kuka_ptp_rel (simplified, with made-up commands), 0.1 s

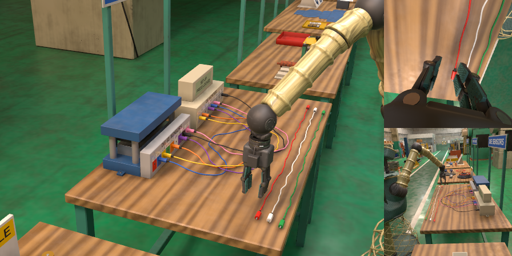R joints 147 -11 8 96 5 -50 -32, 766 -58 929, 0 0 -100, -66 75 -1, 40. Torso joints 486. Base. Camera 1402 1055 1715, -32 -85 -42, -94 35 2

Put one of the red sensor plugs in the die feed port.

PTP_REL {A1 -0.05, A2 -0.29, A3 0.77, A4 -0.11, A5 -0.43, A6 0.44, A7 -0.76}
